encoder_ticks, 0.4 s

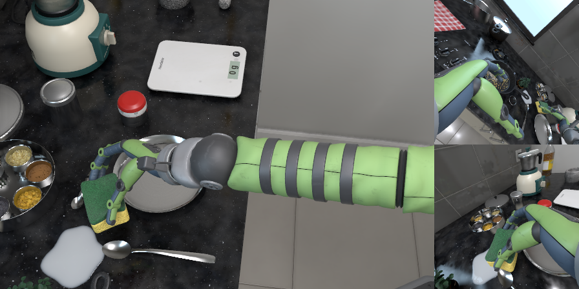R joints -52 73 -72 70 31 22 78, 894 -49 110, 59 35 -73, 50 -86 0, 78, tips 15 -7 143, 23 85 144, 6 87 144. L joints 11 5 1 113 62 15 -6, 664 275 235, 45 -79 -42, -76 -58 28, 118, tips 15 27 141, 23 -110 144, 6 -110 144. Torso joints 366. Camera 643 372 851, 8 -60 -80, -99 -13 0
1462,2882,1227,2841,2396,2304,2940,78,15,-7,143,23,85,144,6,87,144,2175,2104,2059,3339,2753,2223,1980,118,15,27,141,23,-110,144,6,-110,144,366

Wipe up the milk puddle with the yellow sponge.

1551,3059,1081,2489,2360,2573,3262,74,15,-5,144,23,83,144,6,85,143,2175,2103,2059,3339,2752,2223,1981,118,15,27,141,23,-110,144,6,-110,144,366
